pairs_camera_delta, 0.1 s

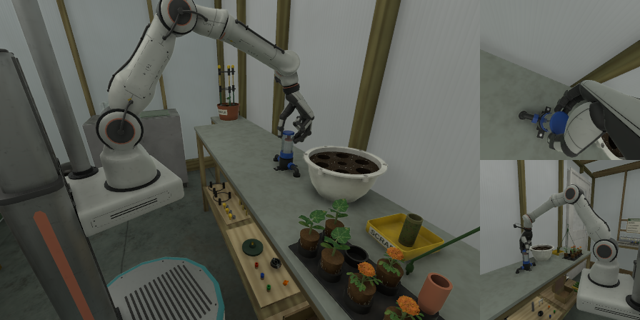R 215 -105 967, -32 87 37, 94 26 22, 50, tips 21 29 176, 34 100 178, 9 101 178, -14 60 80, -31 60 72. Base. Camera 455, -2 -91 -41

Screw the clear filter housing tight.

position x=-1 y=+1 z=+0 rotation rx=-1.1 ry=+18.5 rz=+9.0 grip=-15 thumb thumb_x=+2 thumb_y=+19 thumb_z=-4 index index_x=-1 index_y=-9 index_z=-2 middle middle_x=+0 middle_y=-12 middle_z=-3 ring ring_x=+0 ring_y=+0 ring_z=+0 little little_x=+1 little_y=+0 little_z=+0 | base forward=+0 left=+0 turn_left=+0.0
